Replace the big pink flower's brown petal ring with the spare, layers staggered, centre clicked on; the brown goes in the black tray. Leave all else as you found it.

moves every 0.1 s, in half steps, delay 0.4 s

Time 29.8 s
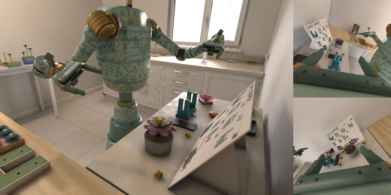C522 R451542393595516472468543416110e394550479 L579525478444530422417489555110e566538571

hold
B500500496
B498499486
B496497472
B495496459
L496498499 B494495448
B492494439
B491494432
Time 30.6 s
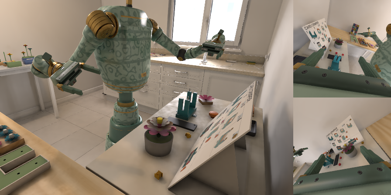C522 R447542393594516470465543417110e393550480 L578525475442529424419489558110e566538569

B491494428
B491494427
B491494428
B491494432
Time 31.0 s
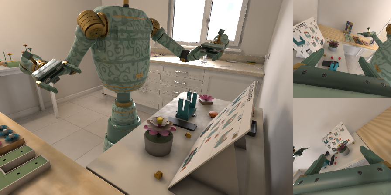C522 R422543397587516454452543424110e384550491 L565525456430529435430489570110e569538552

B492494438
B493495448
B495496459
R502498501 B497497472
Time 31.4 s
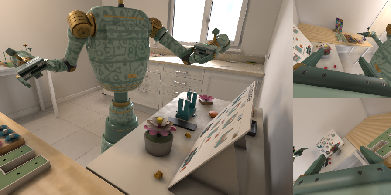C522 R392543409575516436436543436110e375550509 L544525435418530452447489584110e570538528

B498499486
hold
hold
hold
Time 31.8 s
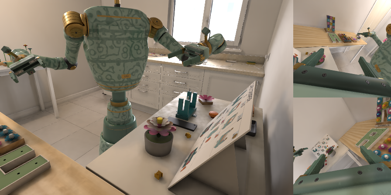C522 R373543420565516426428543446110e371550523 L527525424411530464460489591110e566538510

hold
hold
hold
R504500499 L501504498500498500500
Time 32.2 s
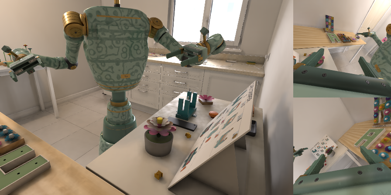C522 R371542422564516425427543447110e371550525 L526525423411530466461489592110e565538508

R527502491499494504500 L505522483502490494500
R552506484498488508500 L507542467503480488500
R577508476495482509500 L511558455506472485500
R594510470495478511500 L514566450507468483500
R600512468494476513500 L517568449505466483500
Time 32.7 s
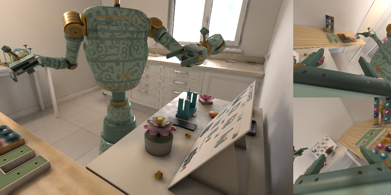C522 R372542422564516425427543447110e371550525 L526526423411530465461489591110e565538508

R600512468494476513500 L517570449505466483500
R600512468497476512500e487522444 L514568450505466483500e473524494
R598512470497476512500e487524436 L516566451505466483500e469524491
R598512470494476513500 L515560454504468485500
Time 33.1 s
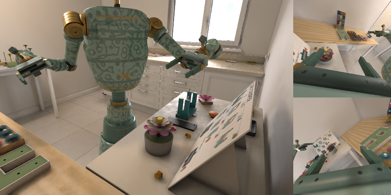C522 R388544417572519433432537437110e370553521 L528537414422540451443491582110e563541508

R600512468494476513500 L512550464506474487500
R600512468496476513500 L507528481503486490500
R598514470496478513500 L504508495
R598512470494478513500e511516403 L500500500500498500500
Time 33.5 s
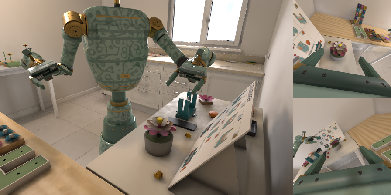C522 R410547410581523446441528424110e367557509 L532552402442550435424496565110e558545507

R600512470495476511500e520512400
R600512468495476511500e526506395
R599512468496476513500e532500395
R596512469496476513500e540496397
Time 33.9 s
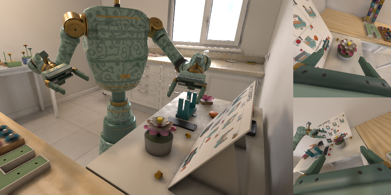C522 R432550403587530460454519414110e365561490 L533559397454555430417500556110e555547506

R598512470494476513500
R598512470494478513500
R598512470494478513500
R598512470497476512500
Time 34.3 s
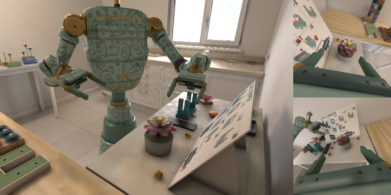C522 R452553398589535473467513407110e371563468 L533559397454555430416500555110e555547506

R599512468497476512500e582470421
R596512469494476513500e589466429
R596512471494478513500
R580508475495482509500
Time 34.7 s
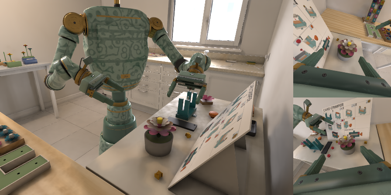C522 R476556390589545489485506401110e383560447 L533559397454555430416500555110e555547506

R559506481496486507500
R532502490
R509498498499498502500
hold
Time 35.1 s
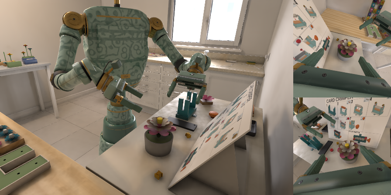C522 R497559384585553503502501400110e402552431 L533559397454555430416500555110e555547506

hold
R500500500
hold
hold
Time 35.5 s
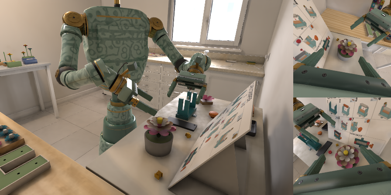C522 R505560381583556508509500400110e410547426 L533559397454555430416500555110e555547506

hold
R515514498500500500460
R533530495500500500460
R540540492500500500460 L502500501
R537546494500500500465
R524540496
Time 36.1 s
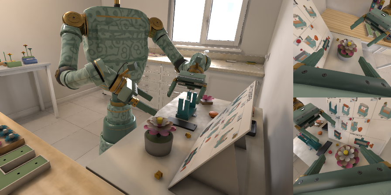C522 R505560381583556507509500400110e410547426 L533559397454555430416500555110e555547506

R508532500
R500518500
hold
hold
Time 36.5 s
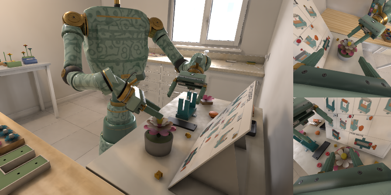C522 R513568379583556508509500400035e417546427 L534559397454555430416500555110e555547506

R499498502500500500465
hold
hold
hold
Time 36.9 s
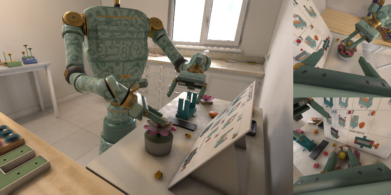C522 R514573379583556508509500400035e419546428 L534559397454555430416500555110e555547506

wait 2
R500494500
R498488499
R498476499
R499476502
R499484502
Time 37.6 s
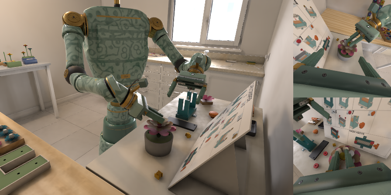C522 R514573379583556508509500400017e419546428 L534559397454555430416500555110e555547506

R500494500
R500498500
hold
hold
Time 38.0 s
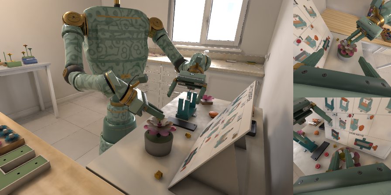C522 R514569379583556508509500400017e418546427 L534559397454555430416500555110e555547506

hold
R472488503e479510507
R443480505
R415486505
R405502506
R422542505
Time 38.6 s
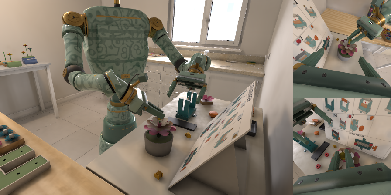C522 R514568379583556508509500400017e418545427 L534559397454555430416500555110e555547506

R447580504
R462600504e486528534
R466602503
R470600504
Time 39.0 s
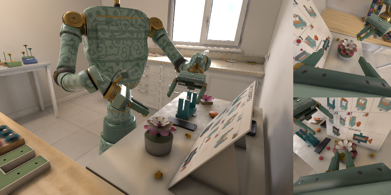C522 R500566380583556507509500400017e404549429 L534559397454554430417500555110e555547506

R474590503
R485566502
R496538501
R499516502
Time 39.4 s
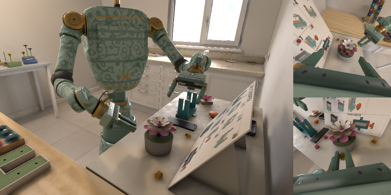C522 R488586380583556508510500400017e399555434 L534559397454555430416500555110e555547506

R499504502
hold
hold
R500500500500500500519
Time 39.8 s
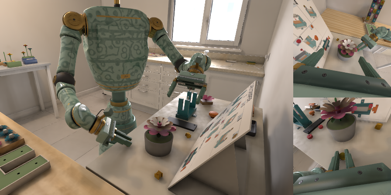C522 R484601380583556508509500400017e401556436 L534559397454555430416500555110e555547506

hold
hold
hold
hold
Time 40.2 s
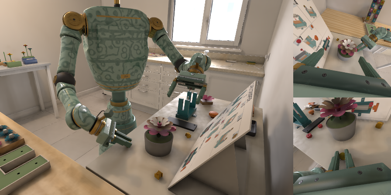C522 R484602381583556508509500400022e401556436 L534559397454555430416500555110e555547506

hold
R499482502
R500464500
R506452500e494498498
R515444500
R523428500
R525414499500500500540
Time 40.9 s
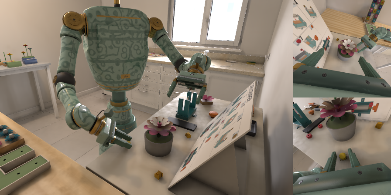C522 R484600381583556508509500400036e400556436 L534559397454555430416500555110e555547506

R528408497500500500540
R534410497501498498538e517480476
R551424498
R567442498
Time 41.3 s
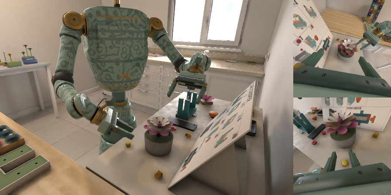C522 R487588380583556508509500400036e399555435 L534559397454555430416500555110e555547506

R582468496
R587490495
R565512500
R534526499
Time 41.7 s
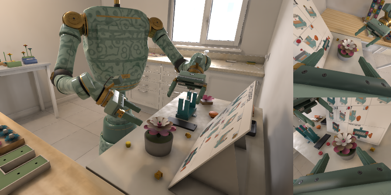C522 R496569380583555508510500400085e403550430 L534559397454555430416500555110e555547506

R512522501
hold
hold
hold
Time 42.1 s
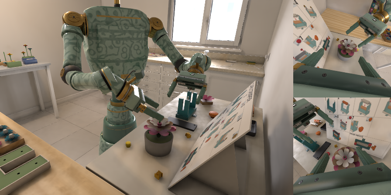C522 R512566379583555509510500401085e417545426 L534559397454555430416500555110e555547506

hold
hold
hold
R504512501
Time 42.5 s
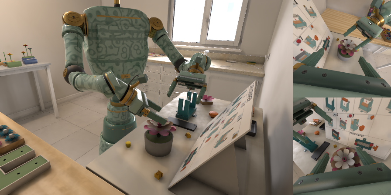C522 R514569379583555508510500400085e418546427 L534559397454555430416500555110e555547506

R510524501
R508526502
R502522501
R499512502
R499502502
hold
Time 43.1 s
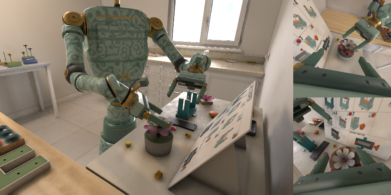C522 R515573379583555508510500400085e420546428 L534559397454555430416500555110e555547506

R500500500499500502484
hold
hold
hold
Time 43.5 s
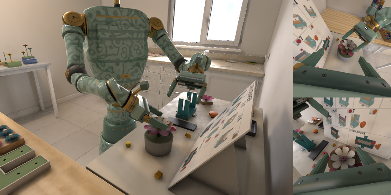C522 R515575379583555508510500400085e420546428 L534559397454555430416500555110e555547506

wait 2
R498496501
R498492501
R500492500e505502504
R500492500
R499492502
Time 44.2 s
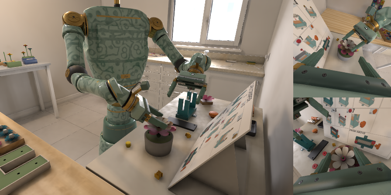C522 R515575379582556508510500400070e421546428 L534559397454555430416500555110e555547506

R500492500
R500492500
R499492502
R499492502
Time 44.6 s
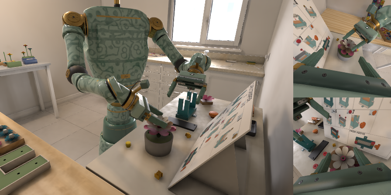C522 R515574379582556508510500400070e421546428 L534559397454555430416500555110e555547506

R499492502
R500484500
R500480500
R499486502
